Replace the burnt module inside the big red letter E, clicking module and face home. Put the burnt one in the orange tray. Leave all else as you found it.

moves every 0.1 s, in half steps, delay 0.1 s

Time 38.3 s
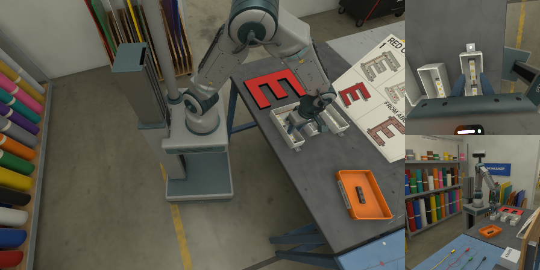C559 R583673359501600500405501468034e518555360

R495484609
R494494613500500500509
R494500613500500500500
R494500613500500500509
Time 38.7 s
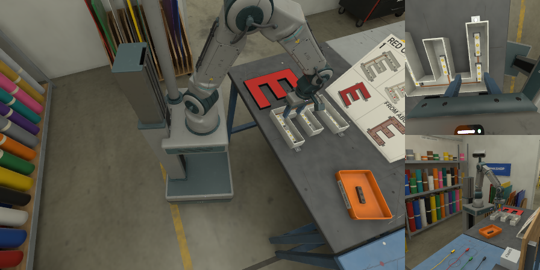C559 R583669378500600500405500468053e517553368

R496500613
R496500613500500500508
R496500613
R494500613502500500510
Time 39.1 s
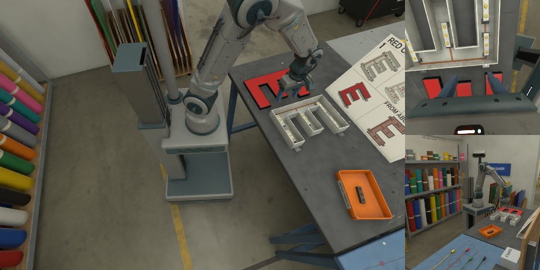C559 R582669401500600499405500468070e520553374

R495504611
R496508605502500500504
R499518589
R498524569
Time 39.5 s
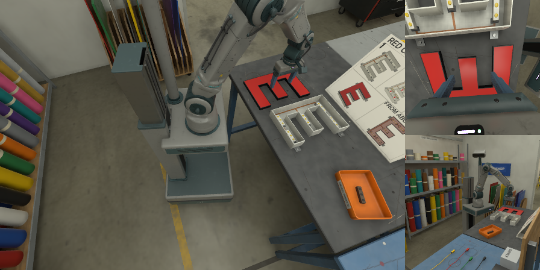C559 R581669423500600500405500468084e527556381

R499528540
R499524520
R499516506
hold
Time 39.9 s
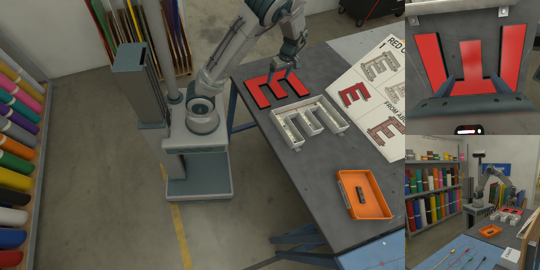C559 R581674433500600500405500468084e534559385

hold
hold
hold
R500516500500500500497
R500532500500500500496
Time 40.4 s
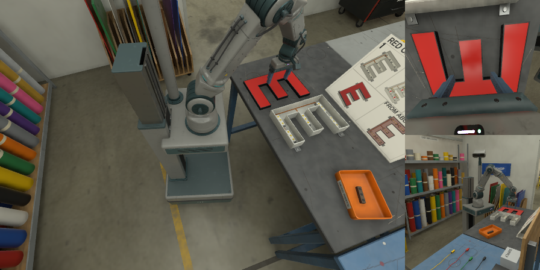C559 R581675433500600500405500468084e534559385

R500542500
R500540500
R500532500
R500526500
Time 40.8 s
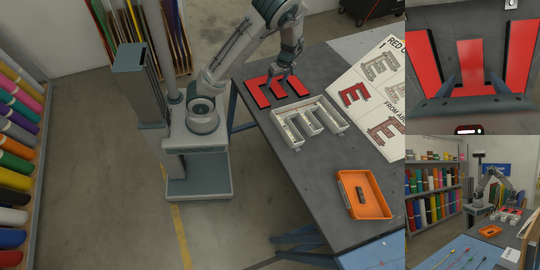C559 R581683433500600500405500468080e538562387

R500514500
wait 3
R500500500500500500460
R500500500500500500460
R500500500500500500460
hold
hold
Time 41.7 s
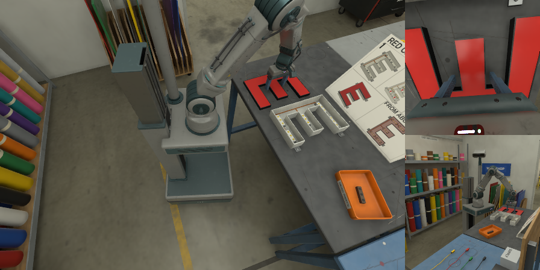C559 R581686434500600500405500468080e540564388

hold
R500500500500500500460
R500500500500500500490
R500500500500500500490
R500500500500500500490
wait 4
R500478500
R500456500
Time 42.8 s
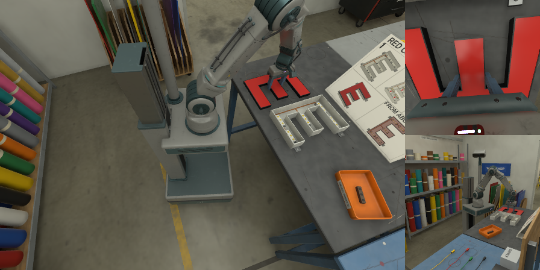C559 R581686434500600500405500468057e540564388

R500432498
R504426490
R516434468
R527452440
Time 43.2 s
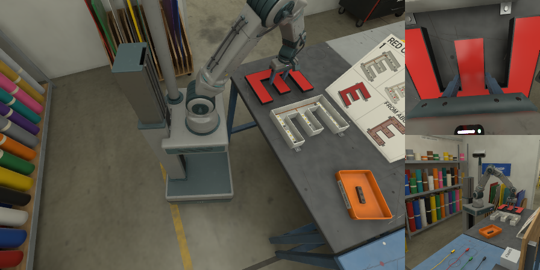C559 R581675433500600500405500468057e534559385

R537472415
R543486404
R546494400
R546498400
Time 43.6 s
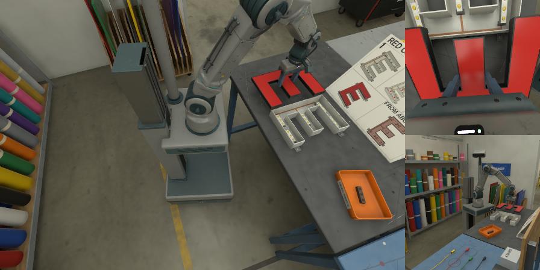C559 R588668418500600500405500468057e529557378

R544498400
R544500400
R544502402e512512455
R541506408e516516456
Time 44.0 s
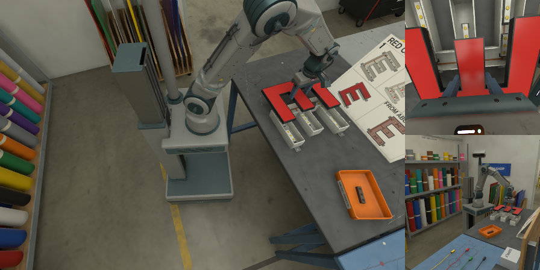C559 R597668398499600500405500468057e530558370

R534514421
R527520440
R516524464
R509520481
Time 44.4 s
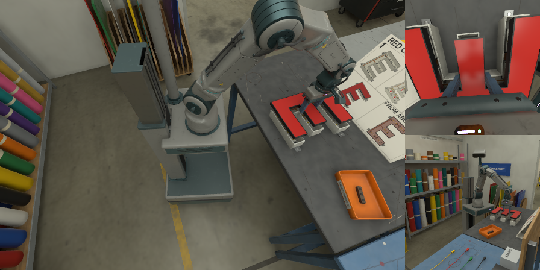C559 R603670382499600500405500468057e534561362

R503512494
R500504498
hold
hold
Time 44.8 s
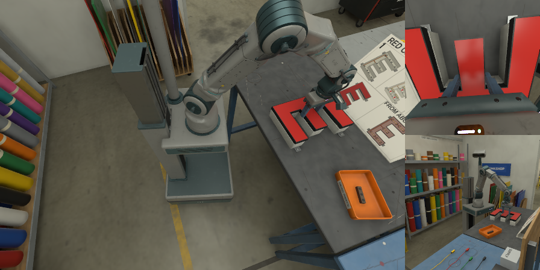C559 R605674380500600500405500468057e536563361

hold
R500508502
R500518502
R500526500
R500524500
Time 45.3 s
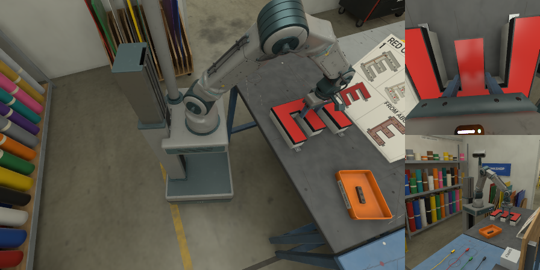C559 R605676380500600500405500468057e537563361

R500520500
R500518500
R500524500
R500528500500500500500
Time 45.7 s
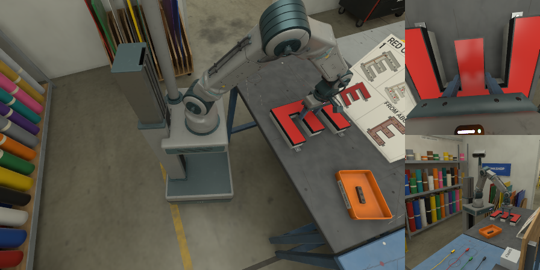C559 R605678380500600500405500468057e539565361

R500528500
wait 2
R500518500
R500508500
R500500500
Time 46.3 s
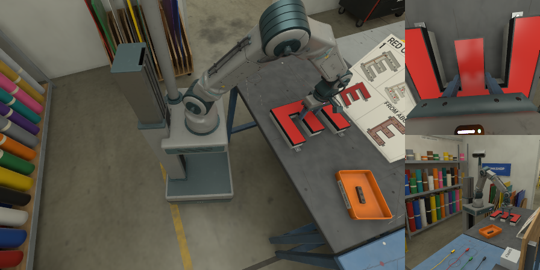C559 R605678380500600500405500468057e539565361

R500494500
R500492500
hold
hold
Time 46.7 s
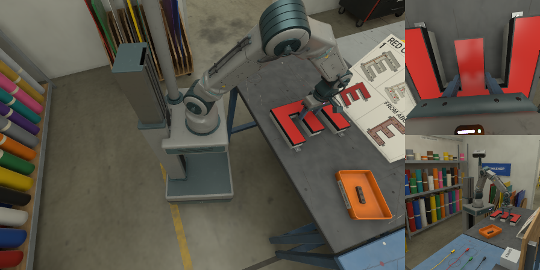C559 R605678380500600500405500468057e538565361

R500496500500500500523
R500494500
R500476500
R498456500500500500516
R498430500
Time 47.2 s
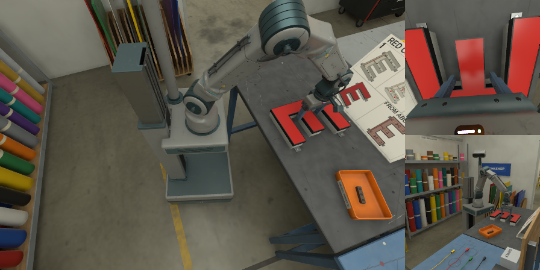C559 R605677380500600500405500468080e537564361

R498414500500500500510
R500414500
R500428500500500502504
R500450500
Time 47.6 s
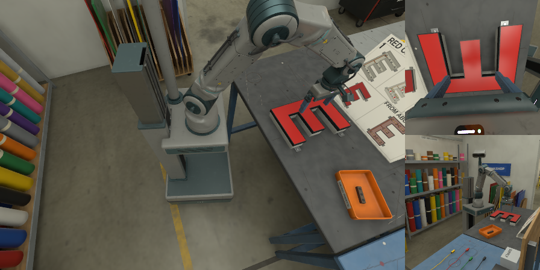C559 R604661380501600500405501468106e529559363

R500468500
R500484500
hold
hold
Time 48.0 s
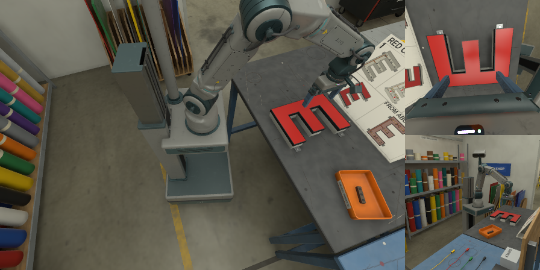C559 R605653380500600500405500468110e526557364

hold
hold
hold
hold
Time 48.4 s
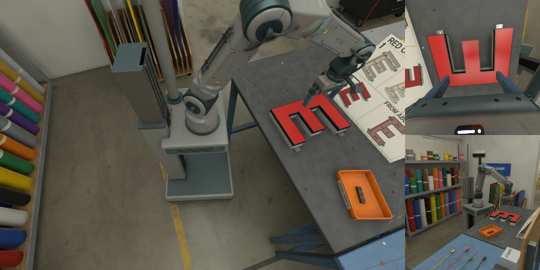C559 R605653380500600500405500468110e526557364

hold
hold
hold
hold
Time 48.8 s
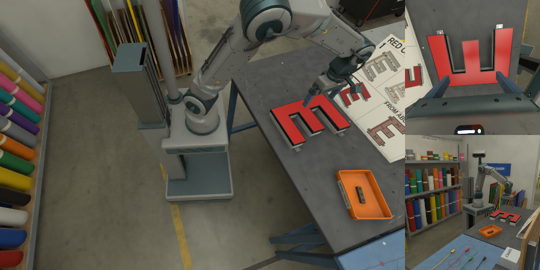C559 R605653380500600500405500468110e526557364

done
